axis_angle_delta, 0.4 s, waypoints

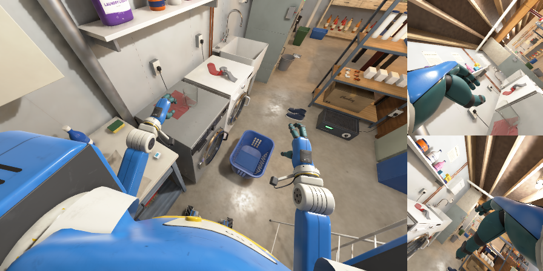R 490 -220 1214, 79 4 -62, 62 3 79, 96, tips 15 -12 123, 21 106 124, 4 106 125. L 526 270 1236, 79 0 -62, -62 -1 -79, 26, tips 15 -26 125, 21 -67 126, 4 -67 125. Base. Head 15 54. Camera 124 18 1654, 56 16 -81, 27 -96 0

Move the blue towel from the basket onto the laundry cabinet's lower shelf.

right position: -0.1 0.0 0.0; rotation: -0.82 -0.28 -0.50 0.2; thumb: 0.0 0.0 0.0; index: 0.0 0.0 0.0; middle: 0.0 0.0 0.0
left position: -0.1 0.0 0.0; rotation: -0.68 -0.53 -0.50 0.1; gripper: 2.7; thumb: 0.0 0.0 0.0; index: -0.1 0.0 0.0; middle: 0.0 0.0 0.0
base: 1.3 -2.3 -7.4
